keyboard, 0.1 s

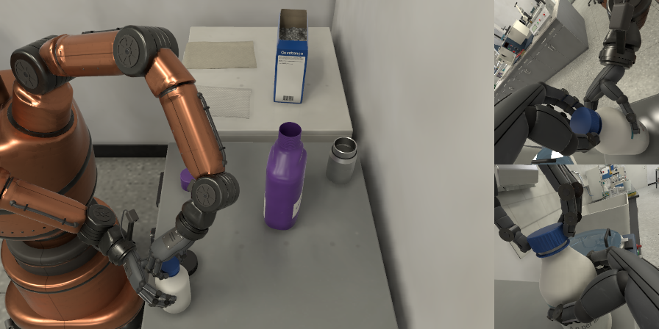R -154 951 530, 93 37 -1, -2 1 -100, 63, tips 13 3 105, 18 79 105, 3 79 105, -11 78 102. L -153 873 530, -1 100 0, 88 1 47, 35, tips 13 -15 105, 18 -63 106, 3 -63 106, -10 -56 102. Camera 1033, 1 73 68, 100 -1 0

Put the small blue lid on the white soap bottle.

R> x15 thumb 0 1 -1 index 0 -1 -1 middle 1 -1 0 L> z11 thumb 0 7 0 index 0 -7 0 middle 0 -7 0 ring 0 -9 0
